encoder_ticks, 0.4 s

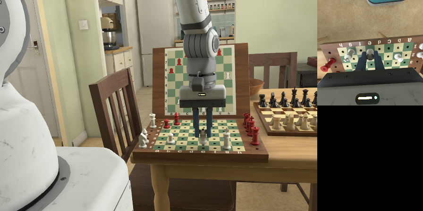R joints 25 44 111 0 25 -25, 506 -209 820, -1 0 -100, 0 100 0, 19. Torso joints 528. Base. Camera -126 -217 1075, 95 18 -27, 17 -98 -7
2333,2543,3316,2043,2336,1769,19,528,0,0,2048

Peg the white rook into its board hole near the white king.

2333,2555,3316,2043,2326,1769,0,528,0,0,2048
